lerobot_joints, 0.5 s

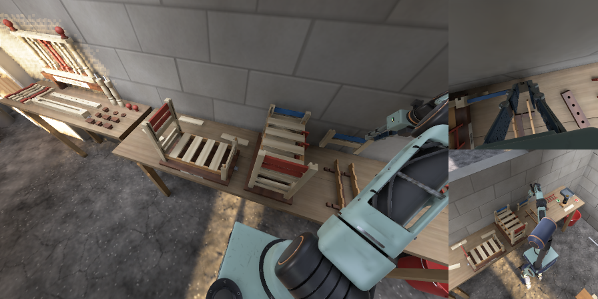R joints 29 55 -6 56 20 54 -45, 686 -336 184, 35 2 -94, 7 -100 1, 23. Torso joints 406. Base. Camera -10 161 714, 57 21 -80, 35 -94 0
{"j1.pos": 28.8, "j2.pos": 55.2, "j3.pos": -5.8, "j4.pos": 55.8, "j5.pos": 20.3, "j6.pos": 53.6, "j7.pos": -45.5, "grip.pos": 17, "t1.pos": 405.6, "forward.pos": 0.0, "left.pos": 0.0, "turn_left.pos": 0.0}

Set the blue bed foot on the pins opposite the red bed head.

{"j1.pos": 26.6, "j2.pos": 42.6, "j3.pos": -3.8, "j4.pos": 60.3, "j5.pos": 18.0, "j6.pos": 63.2, "j7.pos": -48.3, "grip.pos": 0, "t1.pos": 405.6, "forward.pos": 0.0, "left.pos": 0.0, "turn_left.pos": 0.0}
